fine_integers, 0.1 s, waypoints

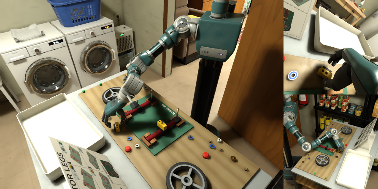R 620 -292 52, 0 0 -100, 67 -75 0, 44, tips 15 17 124, 23 76 125, 6 76 125, -10 40 66, -21 39 60. Base. Camera 1060 118 703, -67 -39 -64, -47 88 -5
62047,-29225,5182,-29334,-11210,-36,4365,1491,1740,12415,2339,7628,12524,596,7582,12521,-988,4028,6603,-2132,3891,5975,0,0,0

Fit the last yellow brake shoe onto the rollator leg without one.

62011,-29224,4075,-29337,-11252,14,3367,1491,2240,12415,2339,7128,12524,596,7082,12521,-995,3961,6592,-2084,3891,5962,-31,-57,2
